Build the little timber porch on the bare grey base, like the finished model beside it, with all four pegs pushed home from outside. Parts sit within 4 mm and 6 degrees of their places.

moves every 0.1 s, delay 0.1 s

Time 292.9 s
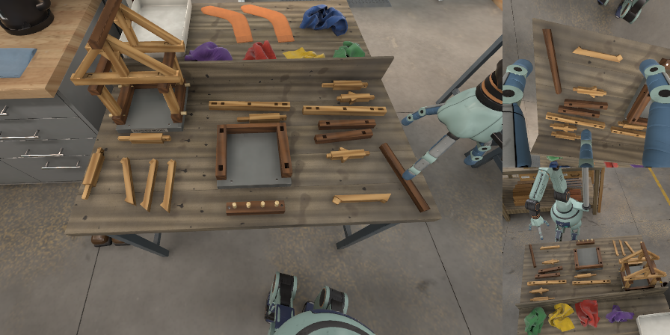C563 R594604311500600501404500528142t500418647i571541647m429541647e560509238 E516562

hold
R500497500
R500490501e500491500
R500481501e500482500
R501476501e500477499
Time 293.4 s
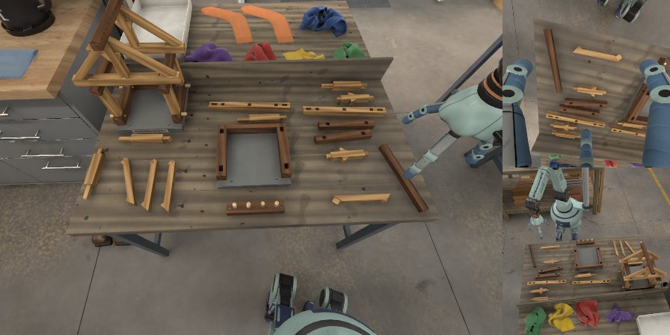C563 R595603311500600501404500528142t500418647i571541647m429541647e560509238 E516562

R501475501500500500500e500477499
R500478500e500477500
R499482500e501477501
R500489500e502478504
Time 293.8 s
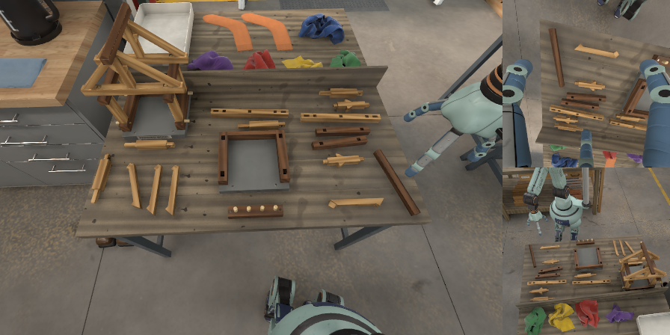C563 R595602312500600501404500528142t500418647i571541647m429541647e560508238 E516562

R500498499
hold
hold
hold
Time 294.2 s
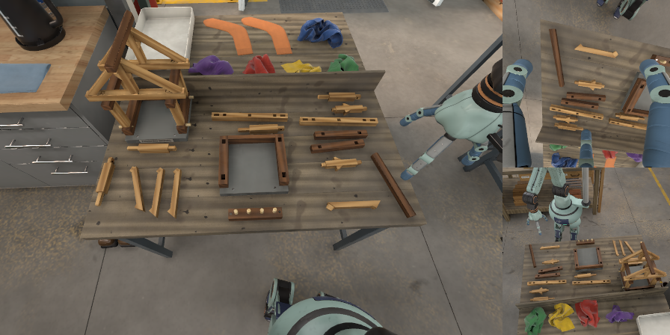C563 R595605312500600501404500528142t500418647i571541647m429541647e561509239 E516562

hold
Rt500508500i493496500m507496500
Rt500512500i490494500m510494500
Rt500511500i490495500m510495500
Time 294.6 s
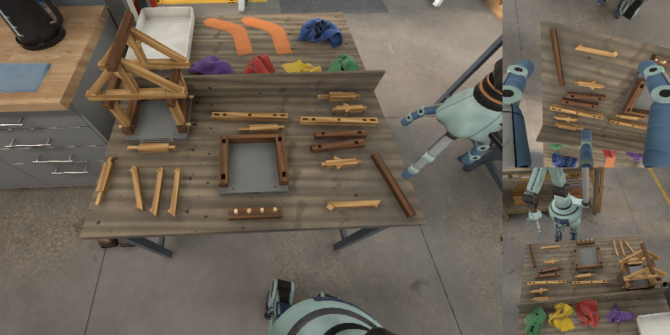C563 R595605311500600501404500528138t500423647i567538647m433538647e561508239 E516562

Rt500508499i491495499m509495499
Rt500506500i491495500m509495500
Rt500505500i491494500m509494500
Rt500506500i490494500m510494500
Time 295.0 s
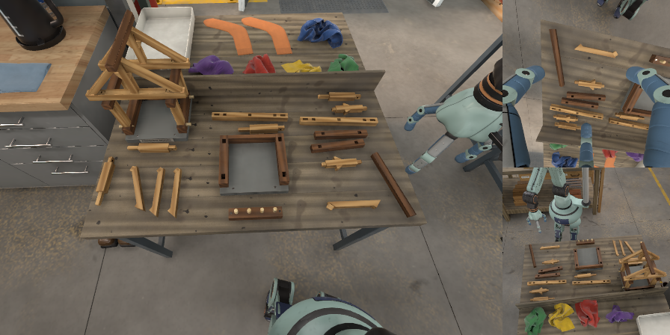C563 R595605312500600501404500528110t500435647i553531647m447531647e561508239 E516562

Rt500507500i490494500m510494500
Rt500508500i490494500m510494500
Rt500508500i490494500m510494500
Rt500508500i490494500m510494500
